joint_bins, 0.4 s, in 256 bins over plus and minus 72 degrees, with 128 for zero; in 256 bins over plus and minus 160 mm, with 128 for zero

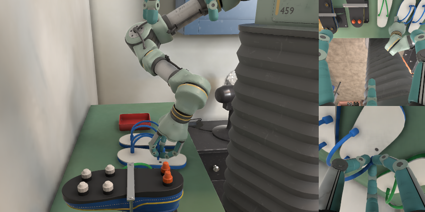R joints 58 34 -107 114 82 -120 80, 359 -235 836, 14 -41 -90, 62 75 -24, 7, tips 0 -12 146, 8 5 146, -10 7 146. L joints 110 1 -90 85 -107 113 -43, 446 -80 1241, 0 0 -100, 0 -100 0, 142, tips 0 82 147, 71 -41 147, -71 -41 147. Torso joints 507. Base. Camera 774 336 1257, -55 -76 -36, -81 59 0

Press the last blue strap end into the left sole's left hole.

128 128 129 127 131 130 125 0 128 128 128 128 128 128 128 128 128 128 128 128 128 128 128 128 255 128 128 128 128 128 128 128 128 128 128 128 128 128
